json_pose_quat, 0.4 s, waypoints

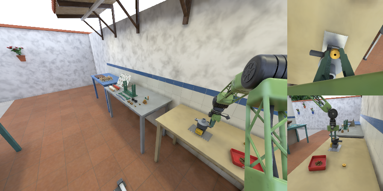R 890 123 129, 0 1 -100, -98 -22 0, 25. Base. Camera 16 247 740, 74 51 -43, 57 -82 0
{"arm": {"position": [0.890, 0.123, 0.129], "rotation": [0.002, -0.780, 0.626, 0.002], "gripper": 0.025}, "base": [0.000, 0.000, 0.000]}

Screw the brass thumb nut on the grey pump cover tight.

{"arm": {"position": [0.890, 0.123, 0.130], "rotation": [0.002, -0.530, 0.848, 0.001], "gripper": 0.022}}
